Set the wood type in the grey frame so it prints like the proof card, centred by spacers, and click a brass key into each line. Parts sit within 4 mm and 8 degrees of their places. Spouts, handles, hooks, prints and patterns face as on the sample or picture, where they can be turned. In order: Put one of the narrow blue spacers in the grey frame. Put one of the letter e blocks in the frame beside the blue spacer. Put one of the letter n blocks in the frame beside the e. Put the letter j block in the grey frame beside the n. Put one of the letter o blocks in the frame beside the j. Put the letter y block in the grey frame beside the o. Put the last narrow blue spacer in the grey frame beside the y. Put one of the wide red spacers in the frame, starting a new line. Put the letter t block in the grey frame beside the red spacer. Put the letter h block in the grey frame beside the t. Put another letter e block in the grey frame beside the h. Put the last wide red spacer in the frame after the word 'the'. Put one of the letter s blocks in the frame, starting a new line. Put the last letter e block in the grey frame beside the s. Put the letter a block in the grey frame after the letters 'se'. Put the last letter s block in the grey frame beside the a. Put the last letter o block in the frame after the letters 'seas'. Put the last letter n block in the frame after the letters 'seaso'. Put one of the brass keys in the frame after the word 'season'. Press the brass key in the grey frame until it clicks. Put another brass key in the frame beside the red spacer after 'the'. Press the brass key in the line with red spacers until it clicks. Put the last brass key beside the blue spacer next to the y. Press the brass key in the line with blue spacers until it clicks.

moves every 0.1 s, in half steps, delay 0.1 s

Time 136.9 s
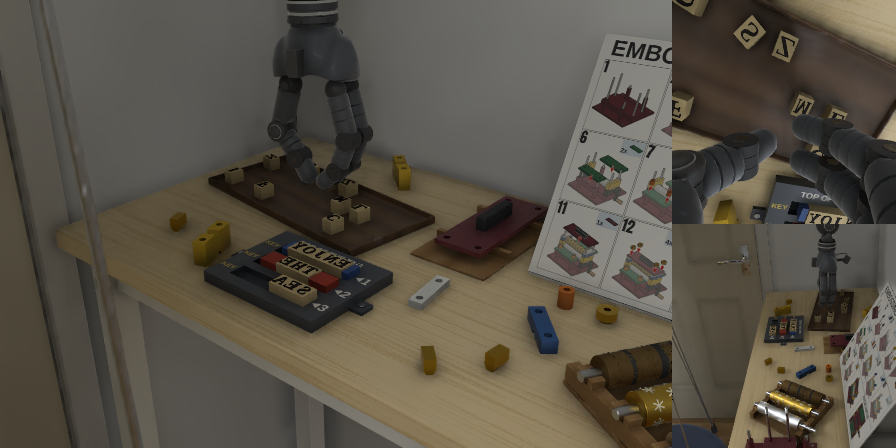C525 R494589479503599489593493464011t500483677i515515678m485516678e548428433

R514494578496426504500e441498530
R509496563496444504500e462526516
R508498541498466502500e481532506
R506500523500484500500e492528501
R501496510500494500500
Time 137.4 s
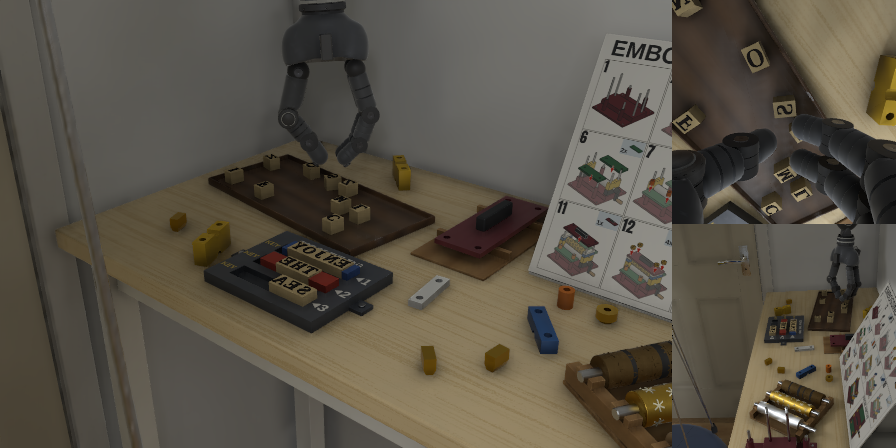C525 R498589494505599487600496508011t500483677i515515678m485516678e540431437

R498496500500498500500
hold
hold
R498506500
R498514502500502500500e496532498
